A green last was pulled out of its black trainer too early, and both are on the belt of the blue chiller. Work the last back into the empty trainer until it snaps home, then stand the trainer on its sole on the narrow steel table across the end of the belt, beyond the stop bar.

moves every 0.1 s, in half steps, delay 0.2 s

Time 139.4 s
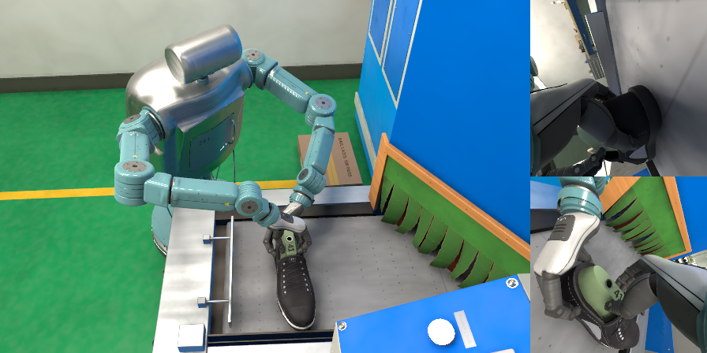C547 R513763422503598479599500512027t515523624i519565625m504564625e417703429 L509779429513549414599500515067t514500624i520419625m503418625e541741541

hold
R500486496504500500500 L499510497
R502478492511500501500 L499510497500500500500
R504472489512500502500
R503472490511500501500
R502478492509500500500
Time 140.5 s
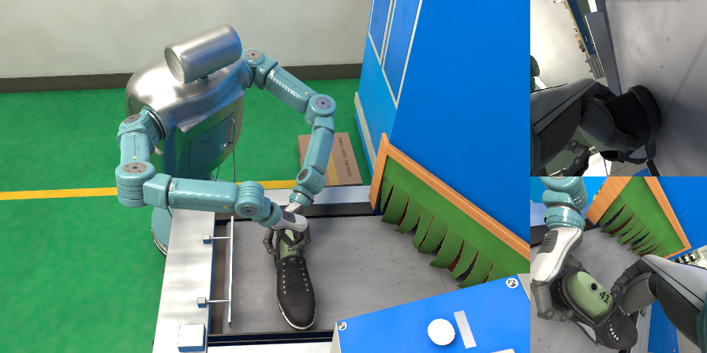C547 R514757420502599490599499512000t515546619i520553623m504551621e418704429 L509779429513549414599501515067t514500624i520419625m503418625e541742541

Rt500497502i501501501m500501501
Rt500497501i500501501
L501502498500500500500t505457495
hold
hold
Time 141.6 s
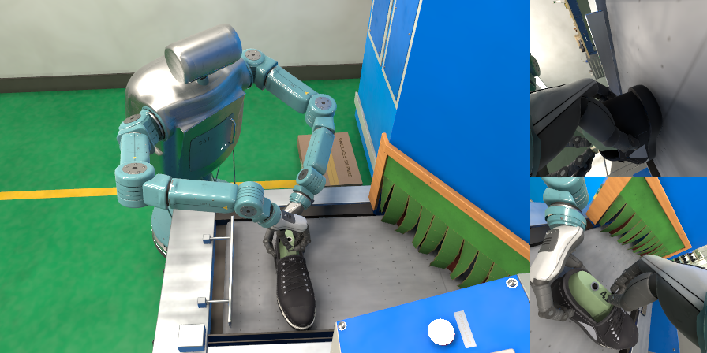C547 R513758421502599487599499511005t515536624i521557625m504557625e417704429 L509779429513549414599501515067t515500624i521419625m504418625e541741542

R498524512491500500500
R498528508493500501500
R499528506t505501501
R498528503t506502501i501501500
Rt508502500
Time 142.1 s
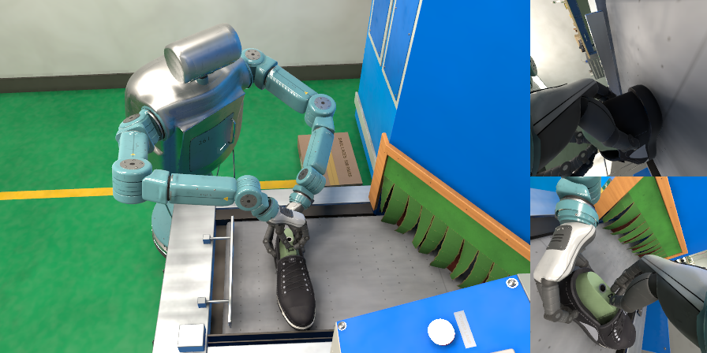C547 R513760423504597477599498511006t510535624i520556625m504557625e417701429 L509779429513549414599500515067t515500624i521419625m504418625e541742541

Rt509502500
R498526499t510500500i501504500m500503500
R498520499t511493500i501511500m500508500
R498510496501500503500t512486500i501518500m500513500
R498502496t513477500i500521500m500516500
R497494498499500502500t512476500i499511500m500512500
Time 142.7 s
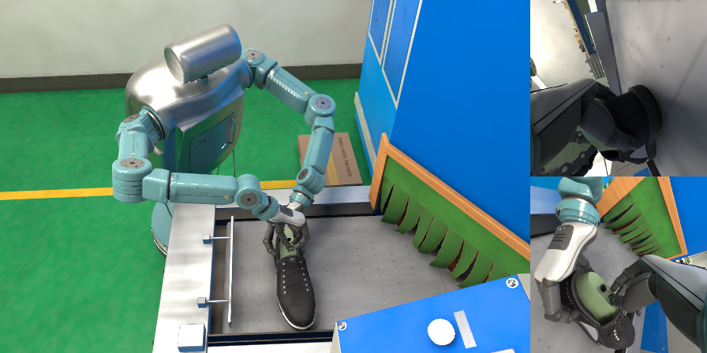C547 R513760423503597476599499511017t513533623i522566625m504564625e417701429 L509779429513549414599501515067t515500624i521419625m504418625e541742542

R499492497t500489500
Rt494500500i499499500
R501500498t492504501
hold
hold
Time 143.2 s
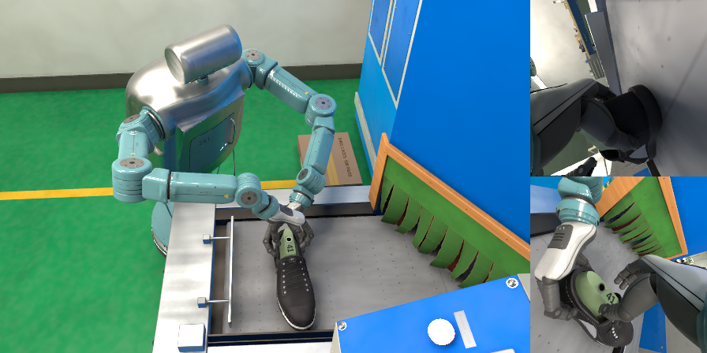C547 R513759423503597476599500512046t517515624i521577625m504576625e417701429 L509779429513549414599501515067t515500624i521419625m504418625e541741542

Rt499501500
R499510497t500501500
R499520497e500500500
R499526497
R501524498
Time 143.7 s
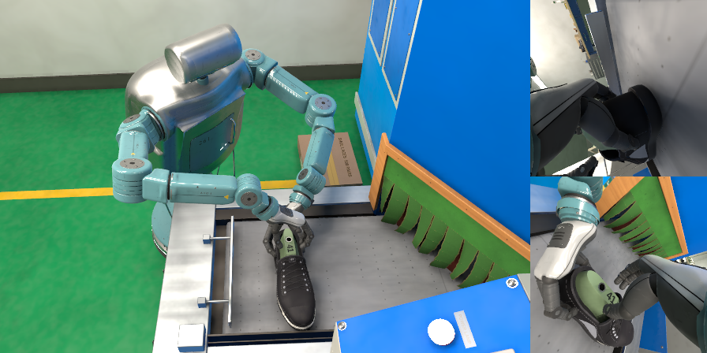C547 R512761422503597476599500511044t515517624i521577625m504576625e417701429 L509779429513549414599501515067t515500624i521419625m504418625e541741542

R499522497
R498522499
R498516499
hold
hold
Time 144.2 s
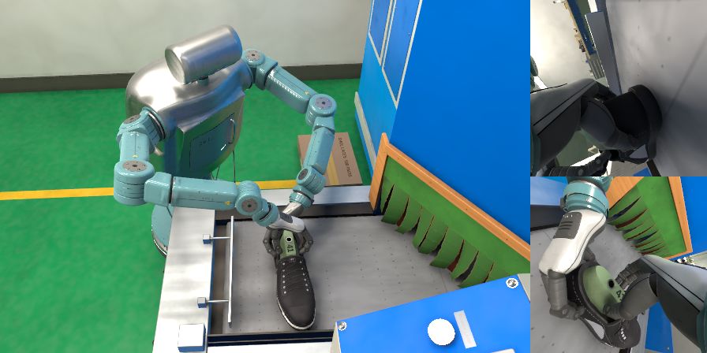C547 R512766422503597476599500511044t515517624i521577625m504576625e417703429 L509779429513549414599500515067t515500624i521419625m504418625e541741541

hold
R501500498t500506500i500496500m500495500 Lt502478500i500514498m500506499
R503498499t500511500i500490500m500489500 Lt500501500i500501500m500501500
Rt500512500i500489501m500488500 L503502499i500499500m500499500
Rt500498500i500490501m500488500 Lt500501500i500498500m500498500
Rt501518495i500493498m500497498 L505502498t500501500i500498500m500497500
Rt503536487i500484493m500493495 Lt500502500i500498500m500497500
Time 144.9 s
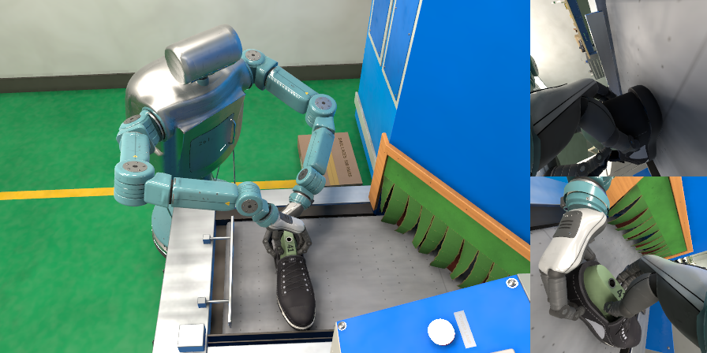C547 R513766422503597476599500512033t515520625i521569626m504567626e417703429 L509779429513549414599501515071t514503624i521417625m504416625e541742542

Rt506549477i499477489m501489493 Lt501507500i500487500m500487500
Rt505545479i499475490 L502500501t501509499i500482500m500483500
Rt505544480i499472489m501484494 Lt501505500m500487500
Lt501500500i500494500m500495500
Lt500497501
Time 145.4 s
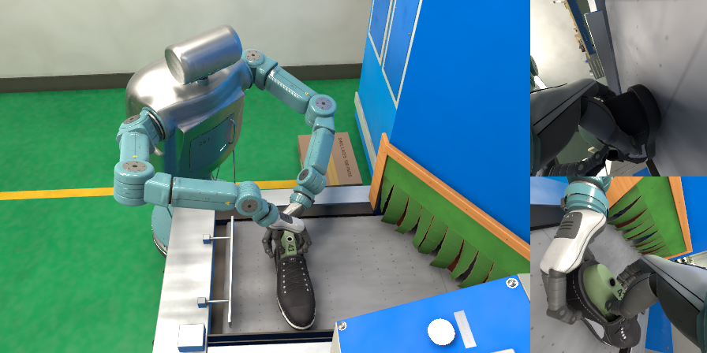C547 R512765422503597476599500511030t515525624i520570625m504569625e417703429 L510779429513549414599501515096t515511623i521398625m504399625e541742542

Lt500497501i500502500
hold
hold
hold
hold
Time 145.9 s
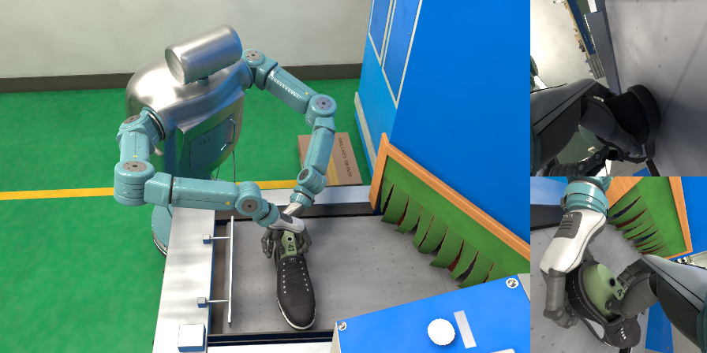C547 R512765422503597476599500511030t515525624i520570625m504569625e417703429 L510779429513549414599501515092t516508624i520403627m504399625e541742542

L503502499t499499500
hold
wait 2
R501496498503500499500
R500490496504500500500
R502484492509500500500
